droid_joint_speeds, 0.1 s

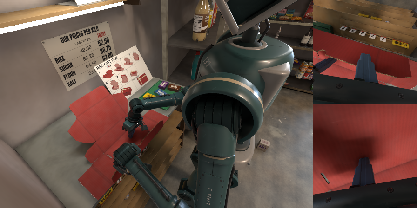R joints 30 -15 -47 69 13 -82 56, 445 137 16, 19 23 -95, 8 97 25, 0. L joints -17 36 7 127 49 -84 8, 341 282 69, 30 -28 -91, 20 95 -23, 0. Torso joints 479. Base. Camera 51 514 698, 37 -65 -66, -89 -46 -5

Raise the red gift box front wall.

[0.01, -0.01, 0.00, 0.00, 0.00, -0.01, 0.00, 1.00, -0.30, -0.03, 0.15, 0.13, 0.01, 0.10, -0.08, 1.00, -0.006, 0.000, 0.000, 0.00]
